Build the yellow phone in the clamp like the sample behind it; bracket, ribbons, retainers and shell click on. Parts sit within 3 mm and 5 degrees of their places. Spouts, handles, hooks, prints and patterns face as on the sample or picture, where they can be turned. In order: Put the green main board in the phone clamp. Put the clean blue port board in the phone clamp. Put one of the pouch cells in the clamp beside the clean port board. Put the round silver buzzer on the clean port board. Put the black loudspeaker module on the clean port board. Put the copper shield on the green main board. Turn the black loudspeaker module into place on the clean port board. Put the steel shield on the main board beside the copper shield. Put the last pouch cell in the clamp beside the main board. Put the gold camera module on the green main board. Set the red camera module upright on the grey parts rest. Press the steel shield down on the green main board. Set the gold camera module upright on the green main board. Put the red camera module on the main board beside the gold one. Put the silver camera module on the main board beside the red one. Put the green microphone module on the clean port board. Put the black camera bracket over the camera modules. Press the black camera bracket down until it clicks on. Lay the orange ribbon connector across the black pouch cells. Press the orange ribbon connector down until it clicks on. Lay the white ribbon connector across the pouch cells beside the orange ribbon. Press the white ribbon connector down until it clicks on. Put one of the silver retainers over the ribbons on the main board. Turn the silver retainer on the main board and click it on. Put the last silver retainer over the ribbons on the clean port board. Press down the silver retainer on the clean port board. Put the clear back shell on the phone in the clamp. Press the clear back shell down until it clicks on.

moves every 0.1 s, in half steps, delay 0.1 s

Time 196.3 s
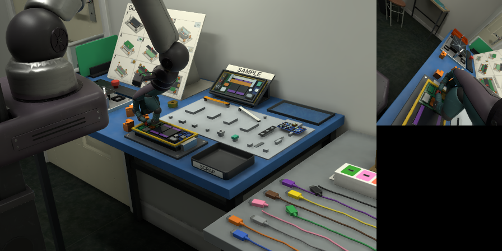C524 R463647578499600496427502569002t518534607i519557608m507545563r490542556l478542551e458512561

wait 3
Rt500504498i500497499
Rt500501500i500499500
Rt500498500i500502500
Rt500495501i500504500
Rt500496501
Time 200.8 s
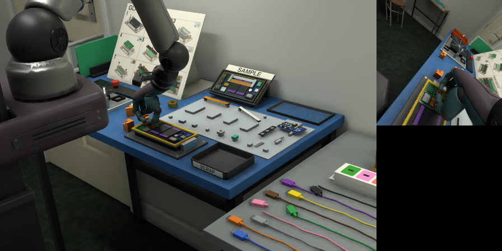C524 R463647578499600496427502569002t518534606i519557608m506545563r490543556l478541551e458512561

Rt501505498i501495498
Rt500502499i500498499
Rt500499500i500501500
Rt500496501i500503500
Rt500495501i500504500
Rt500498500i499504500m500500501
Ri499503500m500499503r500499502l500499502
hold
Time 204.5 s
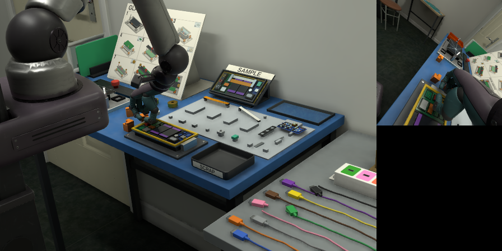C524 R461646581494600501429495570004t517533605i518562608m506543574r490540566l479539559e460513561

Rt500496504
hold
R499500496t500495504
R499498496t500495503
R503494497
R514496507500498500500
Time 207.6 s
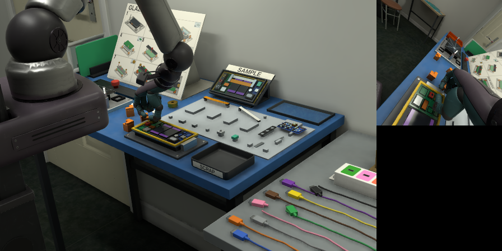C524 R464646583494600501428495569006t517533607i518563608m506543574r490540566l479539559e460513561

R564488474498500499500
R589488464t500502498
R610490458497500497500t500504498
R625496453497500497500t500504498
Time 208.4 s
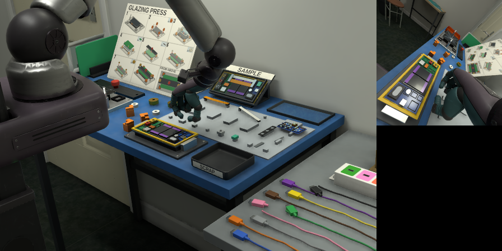C524 R493644573496600498428499570010t517529607i518564608m506543574r490540566l479539559e473518557

R599524461
R569528472
R545528480499500497500
R523520489
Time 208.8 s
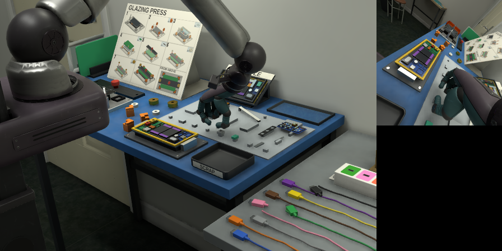C524 R511648566498600497428501570010t517529607i518564608m506543574r490540566l479539559e482526554

hold
R503502499
hold
hold
hold
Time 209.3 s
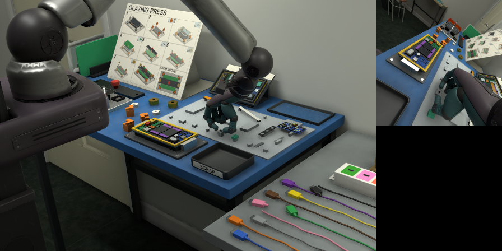C524 R514650565499600497428501570010t517529607i518564608m506543574r490540566l479539559e484529553

R497500501
hold
R499500504
R499500502
R500504500
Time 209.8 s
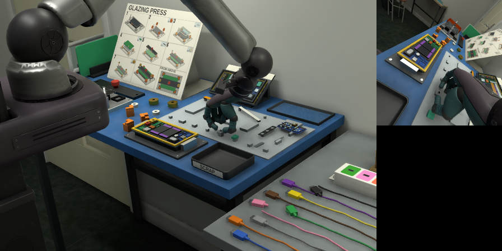C524 R514650566499600497428502570010t517529607i518564608m506543574r490540566l479539559e484529554

R499508497
hold
hold
hold
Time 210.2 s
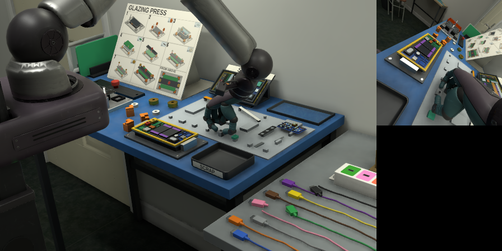C524 R514652566499600496428501570010t517529607i518564608m506543574r490540566l479539559e484530554

hold
Rt500504500i500495500
hold
Ri500495500
Rt500503500i501494500
Rt500499499i500498499
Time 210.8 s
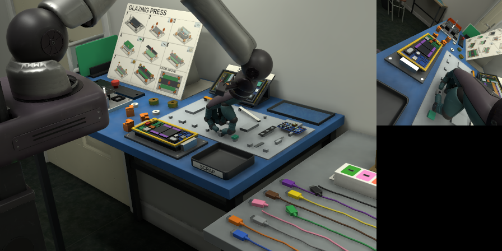C524 R514652566499600497428501570005t517532607i518560608m506543574r490540566l479539559e484530554

Rt501501497i501496497m500500498r500501499l500500499
Rt501505496i501495496m500500497r500500497l501500497
Rm500500497
Rt500506498i501494497m500500497r500500497
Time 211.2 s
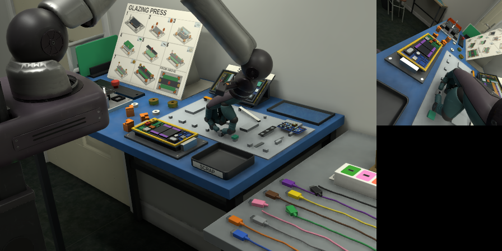C524 R514652566499600496428501570004t518532606i518559608m506543572r490540564l479539558e484530554

Ri501493497m500500497r500500497l501500497
R498494499m500500497
R496488499m500500497r500500497
R487476502m500500497r500500497l500500498
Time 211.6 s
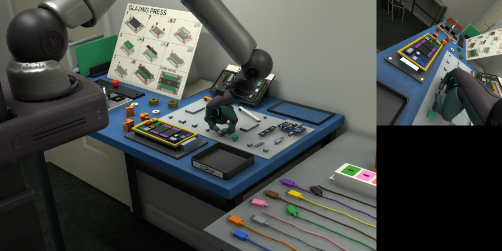C524 R514652566499600497428501570004t518533607i518559608m507543569r491540561l479539555e484530554

R471466503
R447460507m500500497r499501498l500501498
R422460511
R399466515
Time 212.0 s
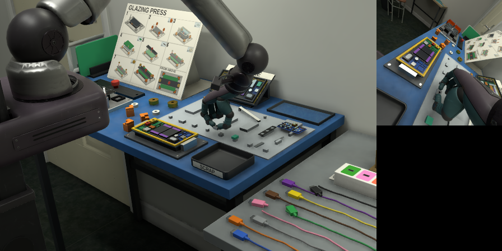C524 R510647566499600497428502570004t518533607i518559608m507543565r491540558l479539553e481525554

R381472517m500501499r500501499l500501499
R374480519
R371488518
R368494519499500502500m500501499r500502499l500501499
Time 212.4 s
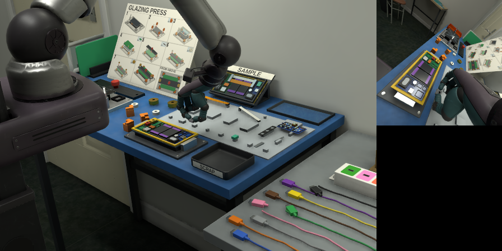C524 R493642569499600497428502570004t518533607i518559608m507544563r490541557l479541552e471515556

R369502517
R377506518
R393512515
R416516510
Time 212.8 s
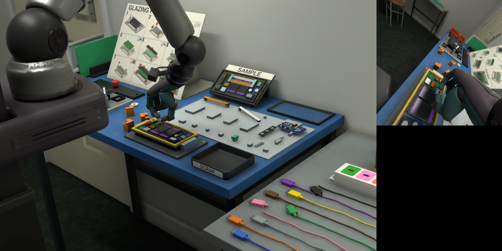C524 R472642573498600496428501570005t518533607i518559608m506545563r490543556l478542551e461510558

R441522505
R465520502
hold
hold
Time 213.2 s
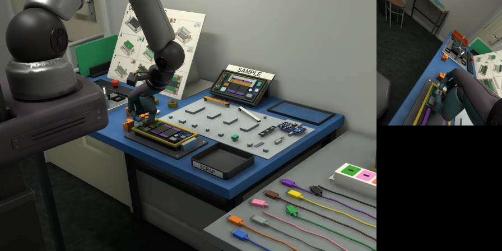C524 R460645574498600496428501570005t518533607i518559608m506545563r490543556l478542551e458510560

hold
hold
R499502497500496500500
R501504498500494500500
R501504498500494500500
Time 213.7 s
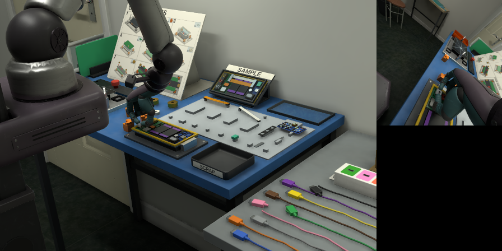C524 R459646575498600496428501569005t518533607i518559608m507545563r490543556l478542551e458511560

hold
hold
R499498496
hold
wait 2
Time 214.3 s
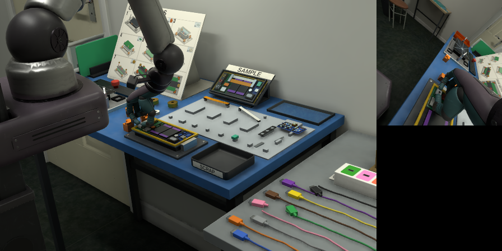C524 R460647575498600496426501568005t518533607i518559608m506545563r490543556l478542551e458511561

hold
R501500498
hold
R501502498
R501504498
hold
R501504498
R499498497
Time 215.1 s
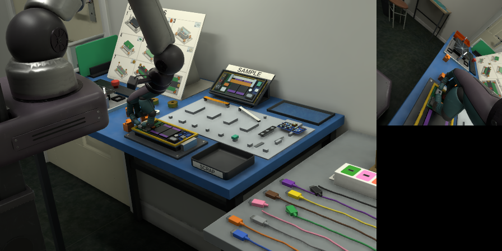C524 R460647575498600496426501568005t518533606i518559608m506545563r490543556l478542551e458512561

hold
hold
hold
hold
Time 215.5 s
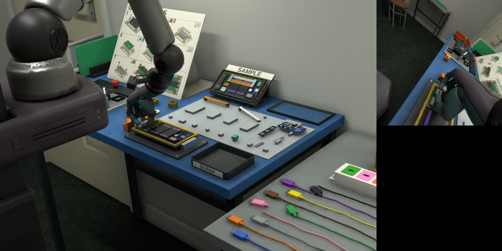C524 R460647575498600496426502568004t518533607i518559608m507545563r490543556l478542551e458512561

hold
R501500498
hold
R501502496
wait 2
R501502498
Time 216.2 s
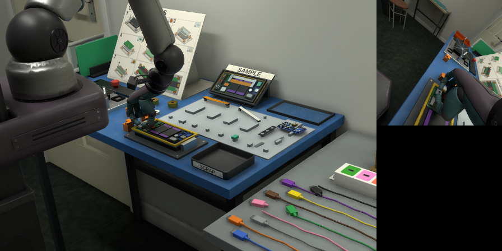C524 R460647575498600496426501568004t518533606i518559608m506545563r490543556l478542551e458512561

hold
Rt499505498i502492496
hold
hold
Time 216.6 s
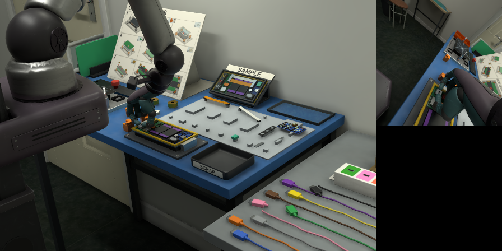C524 R460647575498600496426502568004t518533606i519559608m506545563r490543556l478542551e458512561

R499500496
hold
R499498496500498500500
hold
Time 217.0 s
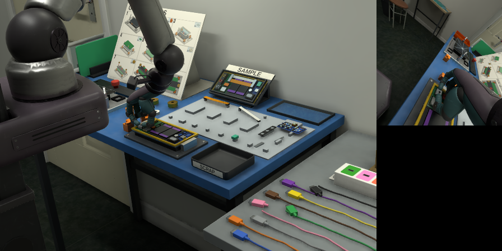C524 R460647575498600496426502568004t517533606i519559609m506545563r490543556l478542551e458512561

hold
hold
Rt500504498i500494496
Rt500501499i500498499
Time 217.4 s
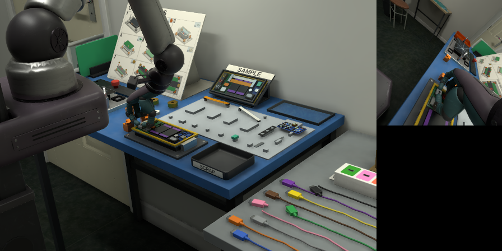C524 R460647574498600496426502567004t517533607i519559608m506545563r490543556l478542551e458512561

Rt500499500i500501500
Rt500497500i501503500
hold
hold
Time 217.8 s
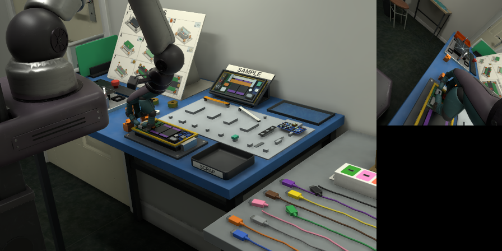C524 R460647574498600496426502567007t517531606i519561608m506545563r490543556l478542551e458512561

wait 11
Rt500499501
hold
hold
hold
hold
hold
hold
hold
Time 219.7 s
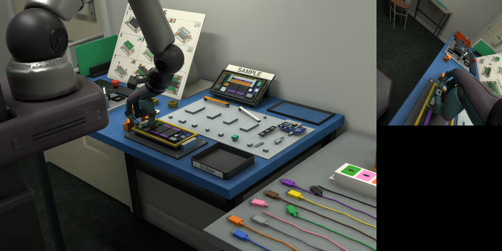C524 R460647574498600496426502567009t517530607i519562608m506545563r490543556l478542551e458511561

Rt500499500
hold
hold
hold
hold
Rt500501500
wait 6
Rt500499501
hold
hold
hold
hold
Rt500499500
hold
hold
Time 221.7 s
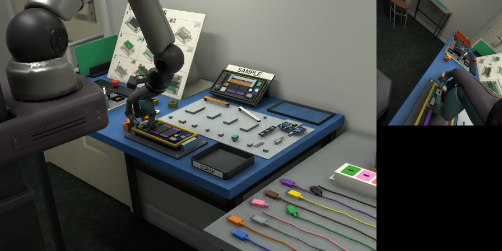C524 R460647574498600496426502567009t517530607i519562608m507545563r490543556l478542551e458511561

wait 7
Rt500500501
hold
hold
hold
hold
hold
Rt500500499
hold
hold
R503492497
R511482493t500501501i499501500m500499504r500499504l500499503
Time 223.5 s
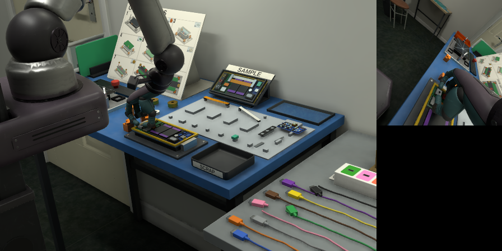C524 R460647574498600496426502567009t517530606i519562608m506545563r490543556l478542551e458512561

R529474489m500498507
R550470484500502500500t500501500m500499508r500498507l501498506
R578472477m500500507l500499503
R597476471m500500505r499500503l500500503
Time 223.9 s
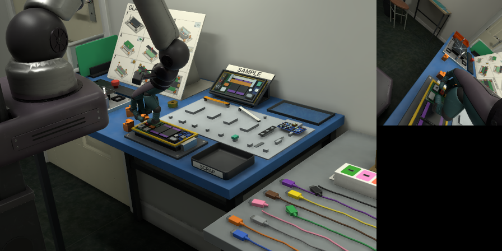C524 R465644573498600496426502567007t517531607i518563608m507543570r490541562l478540555e458510559

R614482466500502500500r500500502l500500502
R619488464r500500502
R622494462501504498500
R623498463i499499499r500500502l500500501
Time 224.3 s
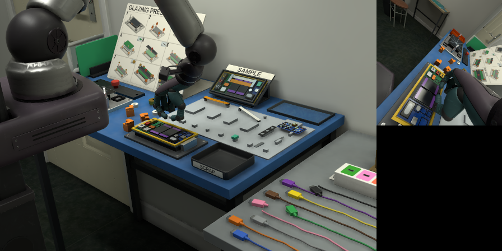C524 R483641568498600496427502568007t517531606i518563608m507543574r490541565l478540558e465511556

R624502461
R623506463500502500500
R622514462
R617522463500502500500l501499501
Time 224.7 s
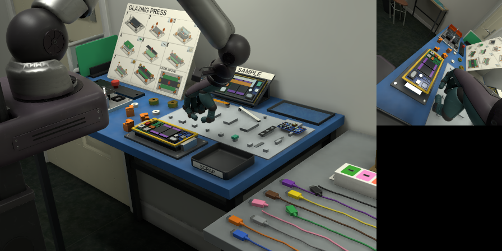C524 R503641563499600496428502569007t517531606i518562608m507543574r490541566l478540559e475516553

R603528467
R586532473501502498500
R559534483
R536532489
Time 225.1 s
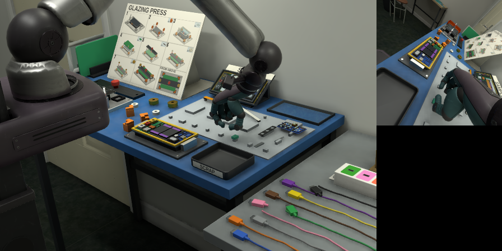C524 R519646558499600496428502570007t517531606i518562608m507543574r490541566l479539560e486526550

R515524495
R505512498
hold
hold
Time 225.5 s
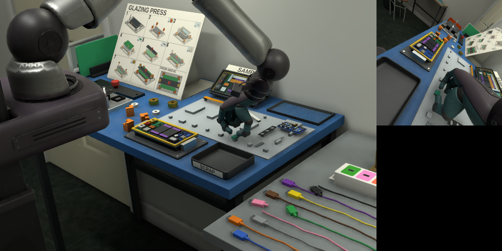C524 R523650557499600496428502570007t517531606i518562608m507543574r490541566l479539560e489531549

hold
R499506497
R498512499502500501500
R498512499
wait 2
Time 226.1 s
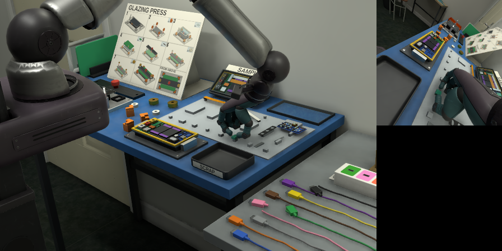C524 R522651557499600497428502570007t517531606i518562608m507543574r490541566l479539560e490532549

hold
Rt500505500i500495500
hold
hold
Rt500501500i500497500
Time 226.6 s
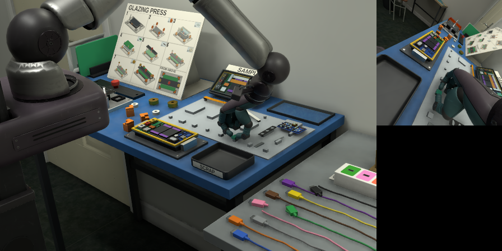C524 R522652557499600497428501570002t517534606i518559608m507543574r490541566l479539560e490532549

Rt500499499i500498499r500500499
Rt501501498i501496498m500500498r500500497l500501498
Rm500500497l500500497
Rt501504498i501496498m500500497r500500497
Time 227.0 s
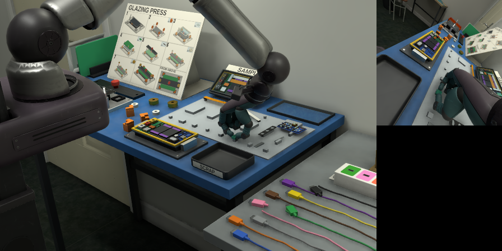C524 R522651557499600497428501570002t517534606i518558608m507543573r490541565l479539559e490532549

R499498497t500505498m500500497r500500497l501500498
R499492497i501495498m500500497r500500497l501501498
R494484498t500506497i501494497m500500497r500500497l501501498
R481472500m500500497r500500497l500500498
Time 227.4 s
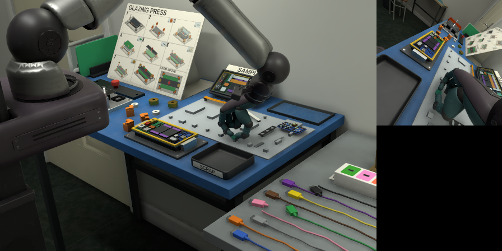C524 R522651557499600497428501570002t517534606i519558608m507543569r490541562l479540556e490532549

R464464500t501507497i501494497m500500497l500500498
R440462502m500500497r500501497l500500498
R416466502
R397476502m500501498l500501498
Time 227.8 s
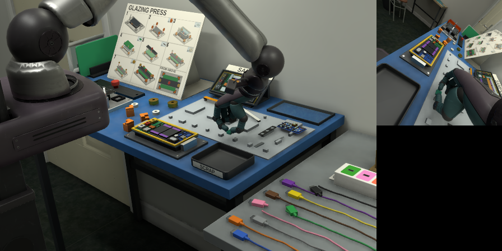C524 R518647557499600497429501570001t517534606i519557608m507543566r490541559l479540553e486526550

R387484502r499501498
R393496502
R408504501499500502500
R432512499
